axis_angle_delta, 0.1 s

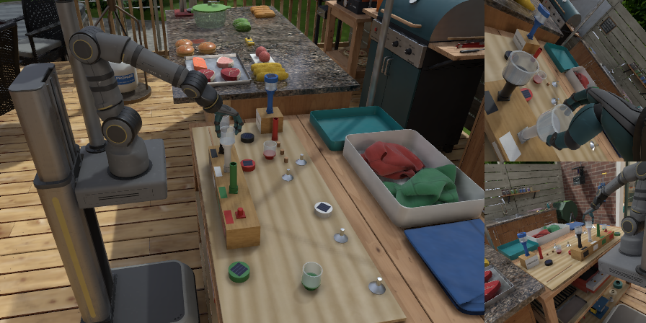R 391 -44 241, 1 -2 -100, 97 25 0, 44, tips 13 9 105, 20 65 105, 6 65 105. Base. Camera 220 -1162 872, 16 82 -55, 98 -19 0

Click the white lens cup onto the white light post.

position: 0.0 0.0 -1.1; rotation: 0.08 -1.00 -0.02 0.1; gripper: 2.9; thumb: 0.4 3.9 -1.2; index: -0.2 -2.0 -0.5; middle: -0.1 -2.0 -0.6
base: 0.0 0.0 0.0
